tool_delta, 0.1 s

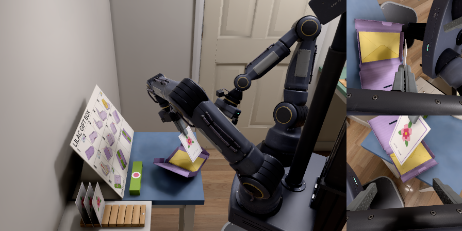R 190 738 999, -45 83 -33, -59 0 81, 110. L 55 719 945, 48 83 -28, 72 -56 -41, 0. Base. Camera 880, 1 56 83, 100 -1 0

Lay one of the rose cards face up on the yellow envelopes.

R500500500 L510495509498501499500 B500500500
